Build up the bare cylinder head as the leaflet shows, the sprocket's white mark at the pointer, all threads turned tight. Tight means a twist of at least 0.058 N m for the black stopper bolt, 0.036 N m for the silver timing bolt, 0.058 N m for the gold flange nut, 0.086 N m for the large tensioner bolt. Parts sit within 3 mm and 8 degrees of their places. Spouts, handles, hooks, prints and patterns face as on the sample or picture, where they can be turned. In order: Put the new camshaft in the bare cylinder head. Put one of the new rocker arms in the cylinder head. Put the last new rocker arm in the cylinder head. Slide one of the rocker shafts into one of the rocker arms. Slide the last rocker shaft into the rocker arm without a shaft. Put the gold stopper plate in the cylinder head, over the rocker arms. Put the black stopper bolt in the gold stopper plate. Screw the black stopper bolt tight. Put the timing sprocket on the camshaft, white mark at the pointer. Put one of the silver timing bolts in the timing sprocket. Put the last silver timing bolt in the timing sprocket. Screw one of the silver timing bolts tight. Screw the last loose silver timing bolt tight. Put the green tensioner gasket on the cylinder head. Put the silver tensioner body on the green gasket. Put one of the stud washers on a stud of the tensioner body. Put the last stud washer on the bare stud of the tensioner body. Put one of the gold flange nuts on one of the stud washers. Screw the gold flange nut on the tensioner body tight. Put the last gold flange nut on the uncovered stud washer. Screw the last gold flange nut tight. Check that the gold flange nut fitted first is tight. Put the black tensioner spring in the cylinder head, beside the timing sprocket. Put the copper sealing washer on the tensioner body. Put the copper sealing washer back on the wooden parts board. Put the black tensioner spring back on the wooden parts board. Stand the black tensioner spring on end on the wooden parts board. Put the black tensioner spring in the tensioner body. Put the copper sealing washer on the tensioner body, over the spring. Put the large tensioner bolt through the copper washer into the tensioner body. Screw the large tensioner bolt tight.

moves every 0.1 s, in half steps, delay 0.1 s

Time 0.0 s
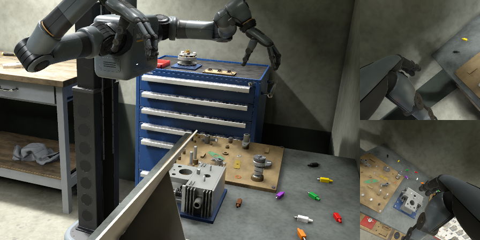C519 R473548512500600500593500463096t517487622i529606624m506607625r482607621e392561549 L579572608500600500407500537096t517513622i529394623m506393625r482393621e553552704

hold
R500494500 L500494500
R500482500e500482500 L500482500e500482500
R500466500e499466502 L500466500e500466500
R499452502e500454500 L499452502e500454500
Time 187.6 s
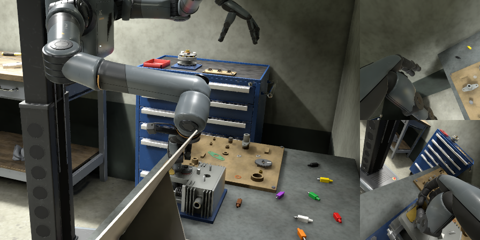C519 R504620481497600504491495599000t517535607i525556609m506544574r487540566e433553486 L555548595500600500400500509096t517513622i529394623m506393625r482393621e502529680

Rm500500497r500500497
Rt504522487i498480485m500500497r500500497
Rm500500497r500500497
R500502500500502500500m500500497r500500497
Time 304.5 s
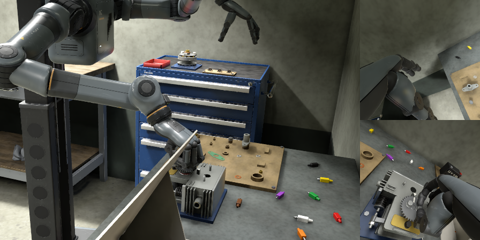C519 R510617474505600499586495449000t517535607i525556609m506544571r487540563e397558490 L555548596500600500400500509096t517513622i529394623m506393625r482393621e502529680

Rm500500497r500500497
R500502500500502500500m500500497r500500497
R500502500500512500500
R498502499500542500500m500500497r500501498
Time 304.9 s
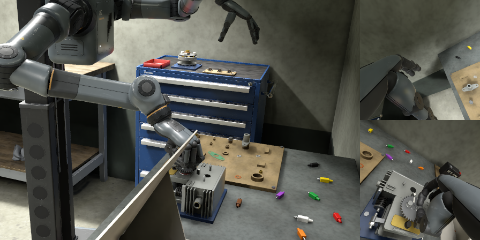C519 R510617474505600499586495448000t517535608i525556609m506544568r487540560e397559490 L555548596500600500400500509096t517513622i529394623m506393625r482393621e502529680

R500502497500570500500
R500502497500582500500
R500502497499574502500m500501498r500501499e553548518
R501502496499544502500
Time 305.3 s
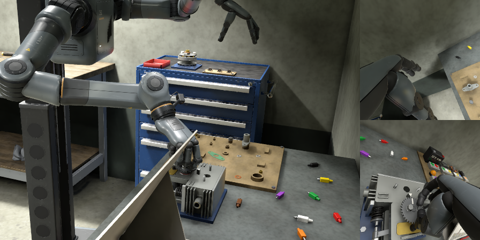C519 R510616474505600497557495418000t514535608i525555610m506544565r487541558e402569494 L555548596500600500400500509096t517513622i529394623m506393625r482393621e502529680

R499502494500518500500t506515492i499486490m500501500
R497502493500506500500t503504498i500497498m500499501 L498500496
Rt501499500i500501500r500499501
Rt501498500i500502500
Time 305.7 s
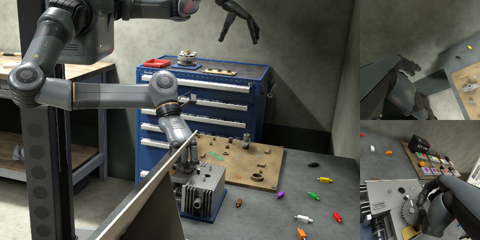C519 R510616475504600496539495408000t512535607i525555610m506545564r487542557e407572495 L555548596500600500400500509096t517513622i529394623m506393625r482393621e502529680

R499500494t501498500i500503500
R500498500500496500500t500497500i500503500 L500500500
R500498503500480500500t500497500i500503500
R503498502500442500500i500503500m500500501
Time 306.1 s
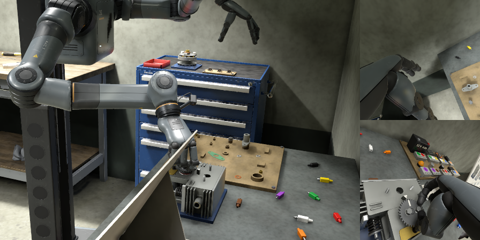C519 R509617474503600496540495408002t513532607i525558609m506544564r487541558e406572495 L555548595500600500400500509096t517513622i529394623m506393625r482393621e502529680

R502500501500406500500t502500500m500500505r500499504e441430473
R500500500500388500500t503501500m500500506r500499506
R502498501501392498500m500500506r500499506 L498498499
R503496500502412497500t502501500m500500505r500500504
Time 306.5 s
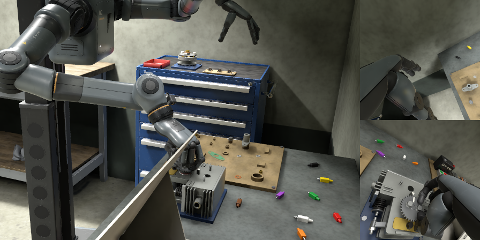C519 R510617474504600498584496446004t515531607i525561609m506543569r487540561e397559490 L555548595500600500400500509096t517513622i529394623m506393625r482393621e502529680

R504496501501432498500m500500504r500501503
R503498500500440500500
R503498500501454498500r500500501
R503496500501476498500
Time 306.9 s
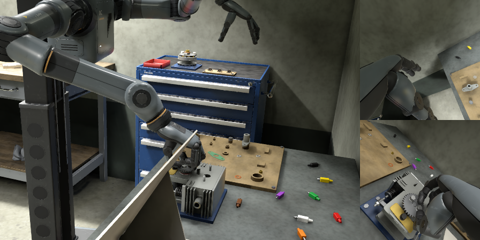C519 R510617474504600501600496500004t517532607i525561609m506543574r487540566e401539484 L555548595500600500400500509096t517513622i529394623m506393625r482393621e502529680

hold
hold
hold
R498500499500476500500
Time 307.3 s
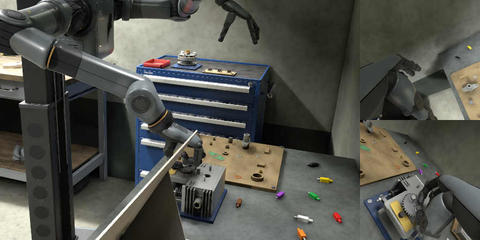C519 R511616474505600502599495511004t517532607i525561609m506543574r487540566e403536483 L555548595500600500400500509096t517513622i529394623m506393625r482393621e502529680

R498500499500450500500
R500500503500450500500t500504500i499494499
R502500504500472500500
Rt500504500i499495499
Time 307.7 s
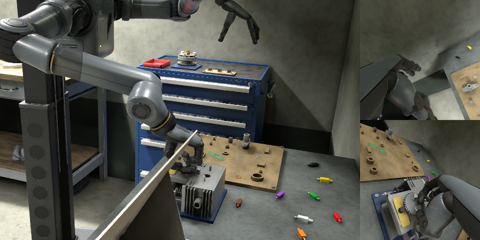C519 R511616474504600504593495536002t517533607i525559609m506543574r487540566e405542483 L555548595500600500400500509096t517513622i529394623m506393625r482393621e502529680

R499500502500498500500t500499500i500499500
Rt501506497i499493496m500500499r500500499
Rt503515492i499486491m500500497r500500497
Rt504521488i498481486
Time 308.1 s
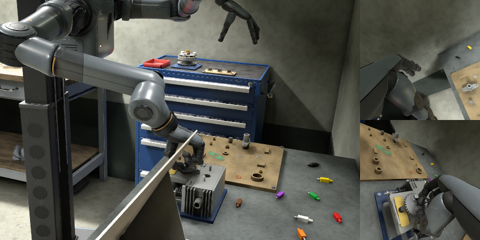C519 R511616475504600504592495540000t517535607i525556609m506543574r487540566e406544483 L555548596500600500400500509096t517513622i529394623m506393625r482393621e502529680

Rm500500497r500500497
Rt504522487i498480485m500500497r500500497
R498502499500502500500m500500497r500500497
Rm500500497r500500497
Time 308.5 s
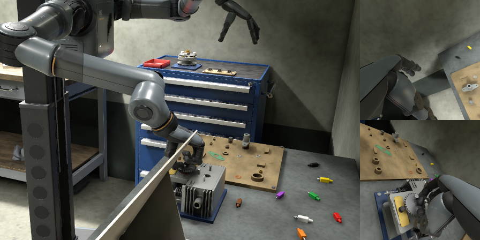C519 R511616475504600504592495540000t517536607i525556609m506544570r487540562e406544483 L555548596500600500400500509096t517513622i529394623m506393625r482393621e502529680

R500502500500502500500
R500502500500514500500m500500497r500501497
R500502497500536500500
R499504494500552500500
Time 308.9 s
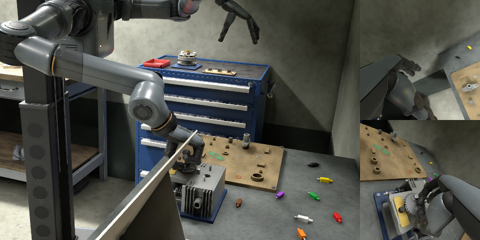C519 R511616475504600504594495535000t516536607i525556609m506544567r487540559e405542483 L555548596500600500400500509096t517513622i529394623m506393625r482393621e502529680

R500504497500558500500m500501498r500501499e483470500
R501504498500556500500e470524508
R502504497501556498500
R502504494500542497500
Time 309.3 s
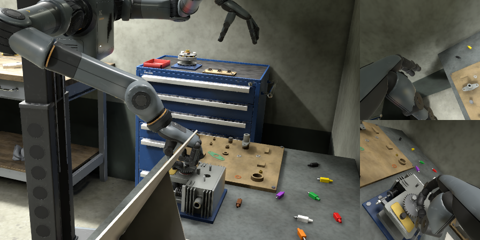C519 R510616475504600502600496497000t514536607i525556609m506544564r487542557e401538484 L555548596500600500400500509096t517513622i529394623m506393625r482393621e502529680

R502502494498522499500t508519488i498481486r500501500
R503502495500508500500t504509496i499491495
Rt501500500i500501500r500499500
R502502494t501499500r500499500
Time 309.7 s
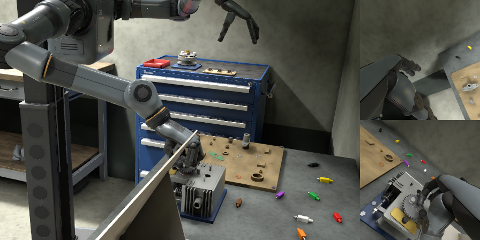C519 R510616475505600501597495477000t512536607i525555609m506545564r486543557e398546486 L555548596500600500400500509096t517513622i529394623m506393625r482393621e502529680

Rt501498500i500503500
R500500500500498500500t500497500i500503500
R498496503500494500500t500497500i500504500m500500501
R497496505500478500500t502498500m500499505r500499505
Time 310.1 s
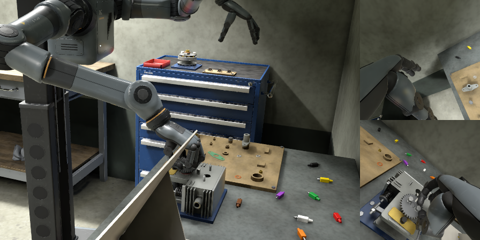C519 R511617474505600501597495477001t513534607i525558609m506545564r487542557e398546486 L555548595500600500400500509096t517513622i529394623m506393625r482393621e502529680

R499498504500460500500t503499500m500500506
R503498500500460500500t503500500m500500506r500500506
Rt503500500m500500506r500500505e522460493
Rr500499504
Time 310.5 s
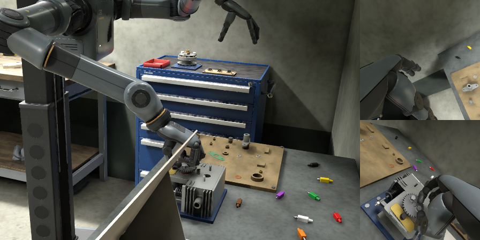C519 R510616474505600502600495500004t515532607i525561609m506544570r487541562e402535483 L555548595500600500400500509096t517513622i529394623m506393625r482393621e502529680

R497500500500500500500m500500503
Rr500500501
Rr500500501
R500500500500492500500
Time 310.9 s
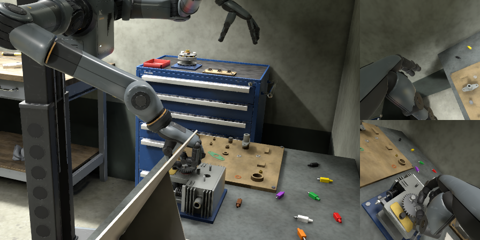C519 R510616474505600502600495502004t517532607i525561609m506544575r487540566e403533483 L555548596500600500400500509096t517513622i529394623m506393625r482393621e502529680

R500502500500480500500
R500502503498478499500t500505500i499495499e511498498
R500500503
R499500502500496500500i500495500
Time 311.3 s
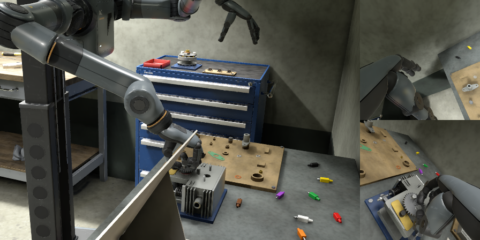C519 R510617474505600502599495513002t517533607i525559609m506544575r487540567e404533483 L555548595500600500400500509096t517513622i529394623m506393625r482393621e502529680

Rt500499500i500499500
R500500500t501507496i499493495m500500499r500500499
Rt503515491i499486490m500500497r500500497
Rt504521488i499481486
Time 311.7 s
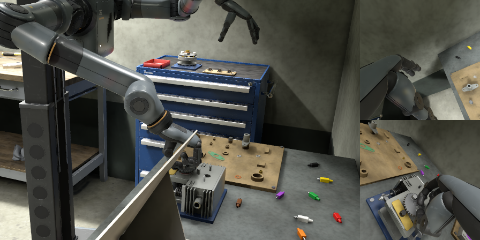C519 R510617475505600502599495515000t517535607i525556609m506544575r487540567e405533483 L555548595500600500400500509096t517513622i529394623m506393625r482393621e502529680

Rm500500497r500500497
Rt504521488i498480486m500500497r500500497
R500500500500502500500t504521487m500500497r500500497
Rm500500497r500500497
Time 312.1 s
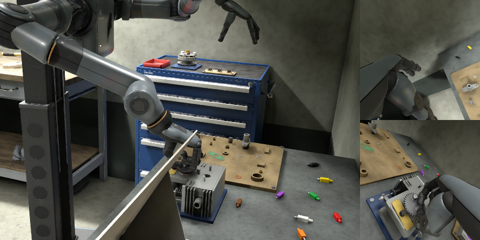C519 R510617475505600503599495515000t517536607i525556609m506544570r487540562e405533483 L555548596500600500400500509096t517513622i529394623m506393625r482393621e502529680

R500502500500502500500
R498502499500514500500i498480485m500500497r500501497e494500501
R498502499500534500500e480518503 Le498502499
R501502498500548500500m500500497
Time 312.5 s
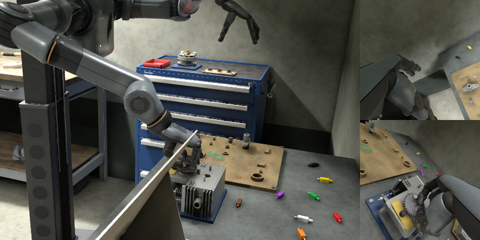C519 R510616475505600502599495510000t517536608i525556609m506544567r487540559e404532483 L555548596500600500400500509096t517513622i529394623m506393625r482393621e502529680

R501504498500558500500r500501499
R501504496500570500500
R502502494501566498500
R502502494498540499500m500501499r500501499
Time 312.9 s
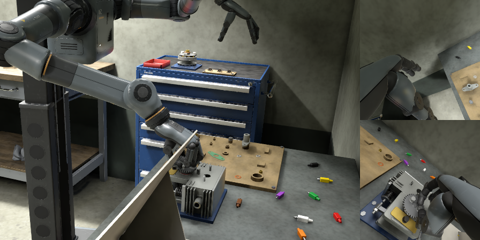C519 R510616475505600500595495469000t513536607i525556609m506544564r487542557e397547486 L555548596500600500400500509096t517513622i529394623m506393625r482393621e502529680

Rt506512494i499488493
R502502494500504500500t502501500i500499500m500500501r500499500
Rt501499500i500502500m500499501r500499501
Rt501498500i500503500
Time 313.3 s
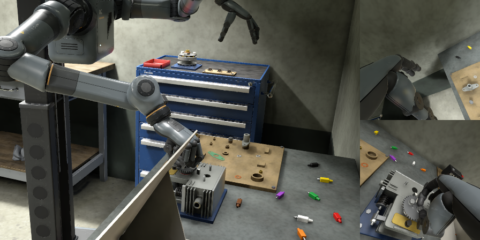C519 R510616475505600499588495453000t512536607i525555609m506545564r486542557e397554488 L555548596500600500400500509096t517513622i529394623m506393625r482393621e502529680

R500500497500498500500t501498500i501503500
R499498502500496500500t500497500i500503500
R498496503500484500500t501498500i500503500m500500501r500500501
R498498503500458500500t502499500m500499505r500499505
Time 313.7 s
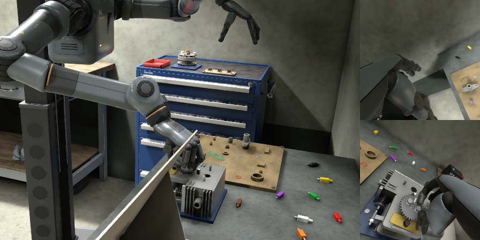C519 R510617474505600499589495454002t513533608i525559609m506544565r487542557e396553488 L555548595500600500400500509096t517513622i529394623m506393625r482393621e502529680

R499500502500438500500t503500500m500499507r500499505
R503500500500440500500t503500500m500500506r500499506
R504498498500464500500m500501505r500500505
hold
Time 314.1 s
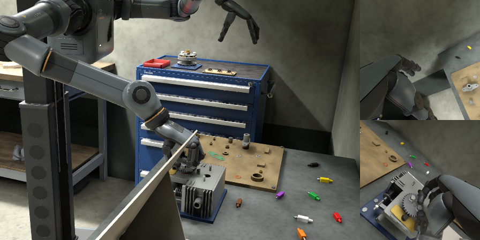C519 R510616474505600501599495489003t516532607i525561609m506543571r487540563e400538484 L555548595500600500400500509096t517513622i529394623m506393625r482393621e502529680

Rt501500500m500500502
Rm500500501
R499500502501496498500
R500502500501482498500
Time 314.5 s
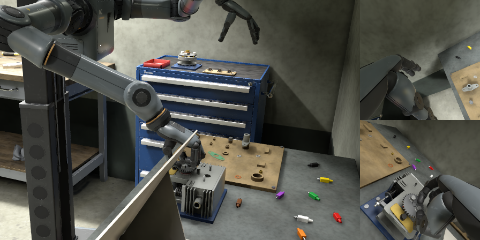C519 R510616474505600501600495495003t517532607i525561609m506544574r487541566e402535483 L555548596500600500400500509096t517513622i529394623m506393625r482393621e502529680

R500502500500472500500
R502498501500480500500
hold
hold
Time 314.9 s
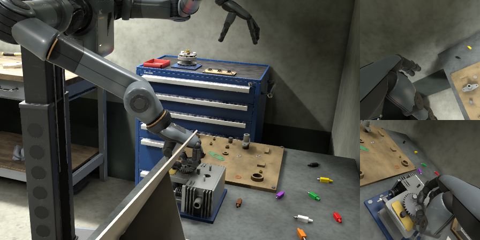C519 R510617475505600503599494509004t517532607i525561609m506544574r487541566e405530483 L555548595500600500400500509096t517513622i529394623m506393625r482393621e502529680

Rt500503500i499496499
Rt500505500i499494499
hold
Rt500503500i499495500
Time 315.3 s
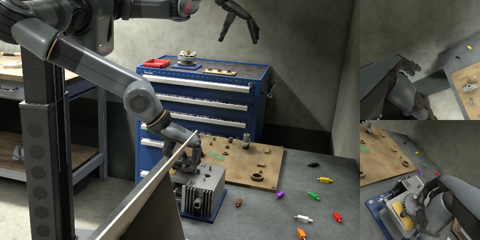C519 R510616475505600503599494509000t517534607i525557609m506544574r487541566e405530483 L555548595500600500400500509096t517513622i529394623m506393625r482393621e502529680

Rt501502498i500497498
R500502500t501503498m500500499r500500499
Rt501506497i500495497m500500498r500500498
Rm500500497r500500497
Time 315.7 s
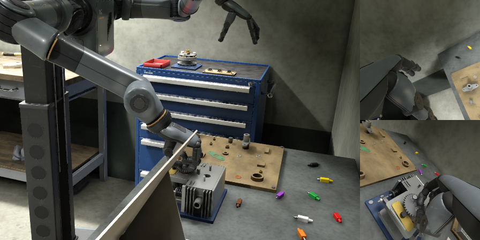C519 R510616475505600503599495509000t517535607i525556609m506544574r487541566e405530483 L555548596500600500400500509096t517513622i529394623m506393625r482393621e502529680

R500502500500502500500t501507498i499494497m500500497
hold
R498502499500506500500t501508497i499492496r500500499
R498504499500522500500e483524503
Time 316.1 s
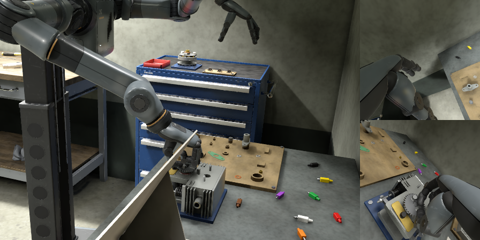C519 R510616475505600503599494508000t517535608i525556609m506544571r487541563e405530483 L555548596500600500400500509096t517513622i529394623m506393625r482393621e502529680

R500504500500540500500t502509496i499491495m500500499r500500499
R498504499500548500500
R500504497500560500500t503510495i499490494m500500498r500500499
R501504496500574500500
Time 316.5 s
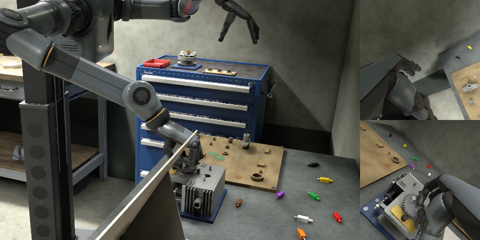C519 R510616475506600501599495485000t515535608i525556609m506544570r487541562e400538484 L555548596500600500400500509096t517513622i529394623m506393625r482393621e502529680

R501502496500558500500t505512494i499489493r500501499
R501502496500530500500t505511495i499490494
Rt503505498i500496497
Rt501500500i500501500r500499501
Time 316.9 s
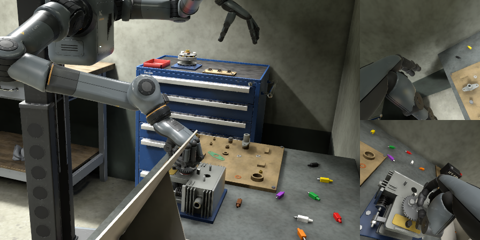C519 R510616475505600499586495449000t513535607i525555609m506544569r487541561e397554488 L555548596500600500400500509096t517513622i529394623m506393625r482393621e502529680

Rt500499500i500502500
Rt500498500i500502500
R500500500500498500500t500497500i500503500
R499496504500494500500t500497500i500503500
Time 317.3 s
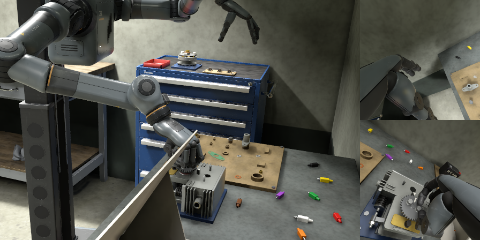C519 R510617474505600499586495448000t513534607i525557609m506544569r487540562e397555488 L555548595500600500400500509096t517513622i529394623m506393625r482393621e502529680

R499496504500472500500t501498500i500503500m500500501
R500500503500444500500t502500500m500500504r500500502
R500500500500430500500t503501500m500500505r500500503
R501498498501452498500m500500504r500500504
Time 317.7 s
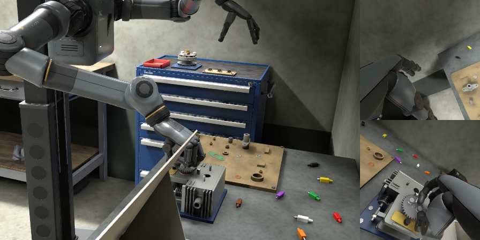C519 R510616475505600500595495468004t514531607i525560609m506544570r487540563e397547486 L555548596500600500400500509096t517513622i529394623m506393625r482393621e503529680

R502496497501482498500
R500498500500496500500t501500500m500500501
Rm500500501
hold
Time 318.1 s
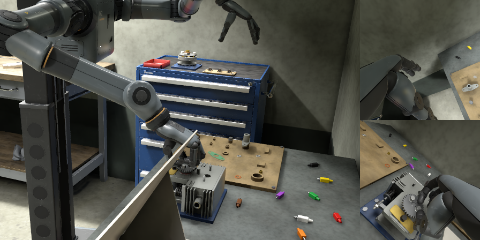C519 R510616474505600502599495489003t517532607i525560609m506544574r487540566e400537484 L555548595500600500400500509096t517513622i529394623m506393625r482393621e503529680

R500496500
R500492500t500498500i500502500
R500490503500494500500t500492501i501508500e507476497
R500490503500488500500t500487501i501513500e515462493
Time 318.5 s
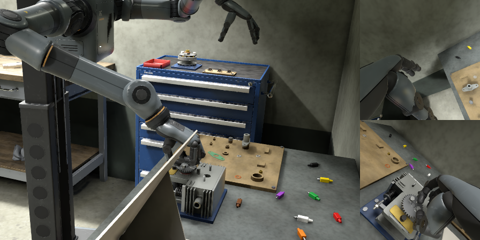C519 R510615474505600501599495489004t517532607i525561609m506544575r487540566e400536484 L555548595500600500400500509096t517513622i529394623m506393625r482393621e502529680

R502492504499482502500t500485503i501516502
R503496502499478502500t500484507i501515507
R503498502499476502500
R502498501498476503500
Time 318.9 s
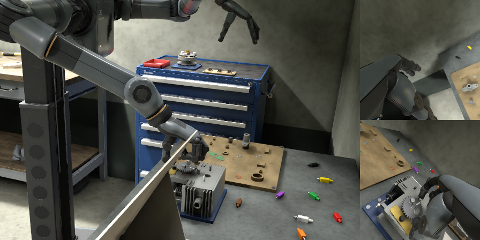C519 R511614475505600502600495502030t517515611i527579612m506544575r487540566e404528483 L555548596500600500400500509096t517513622i529394623m506393625r482393621e502529680

R502496504498476503500i500501501
R502496504499476502500
R502498504499476502500
R502498504499476502500
